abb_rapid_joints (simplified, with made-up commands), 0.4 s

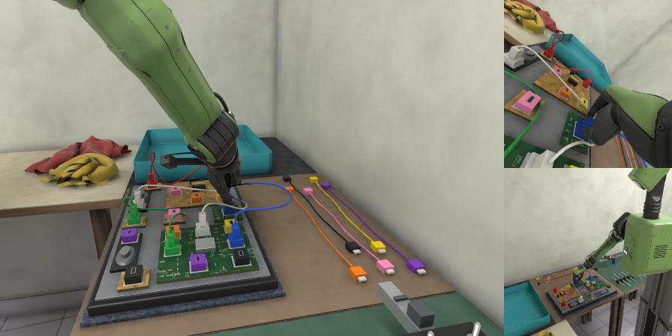R joints -43 57 73 18 46, 257 -535 67, 20 -10 -97, 97 16 18, 3, tips 10 37 123, 16 64 126, 7 45 63, -10 43 55. Torso joints 853. Base. Camera -386 -673 359, 94 12 -32, 12 -99 -1
MoveAbsJ [-42.7,57.3,73.1,17.9,46.4], v10, fine, tool0;
g_MoveTo 2.8;
Set_thumb [10.3,36.5,122.8];
Set_index [16.0,63.8,125.9];
Set_middle [6.5,45.0,62.6];
Set_ring [-9.8,43.2,55.5];
Set_torso [852.9];
Set_base [0.0,0.0,0.0];

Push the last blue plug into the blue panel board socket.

MoveAbsJ [-42.3,56.8,72.7,17.2,49.8], v10, fine, tool0;
g_MoveTo 0.0;
Set_thumb [20.4,74.1,102.9];
Set_index [24.1,21.4,101.8];
Set_middle [6.5,44.2,63.3];
Set_ring [-9.8,42.6,55.8];
Set_base [-0.1,0.0,0.0];
